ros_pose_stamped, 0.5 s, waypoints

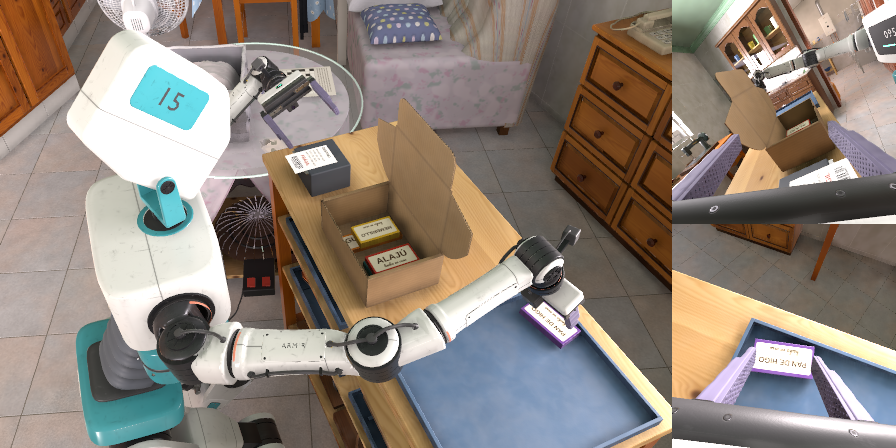R 733 -348 925, 48 12 -87, 23 -97 0, 81. L 457 267 1027, 14 -99 -7, -91 -10 -40, 128. Base. Camera 66 -832 1856, 27 65 -71, 92 -38 0
right_pose: {position: {x: 0.7327, y: -0.3479, z: 0.9252}, orientation: {x: -0.961, y: -0.110, z: -0.253, w: 0.031}}
right_gripper: {position: 0.0812}
left_pose: {position: {x: 0.4566, y: 0.2674, z: 1.0271}, orientation: {x: 0.441, y: -0.584, z: 0.596, w: 0.331}}
left_gripper: {position: 0.1280}
base: {forward: 0.0000, left: 0.0000, turn_left: 0.000}

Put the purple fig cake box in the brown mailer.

right_pose: {position: {x: 0.7415, y: -0.3461, z: 0.9252}, orientation: {x: -0.959, y: -0.110, z: -0.259, w: 0.029}}
left_pose: {position: {x: 0.4563, y: 0.2674, z: 1.0274}, orientation: {x: 0.441, y: -0.584, z: 0.596, w: 0.331}}
base: {forward: -0.0001, left: 0.0001, turn_left: 0.000}
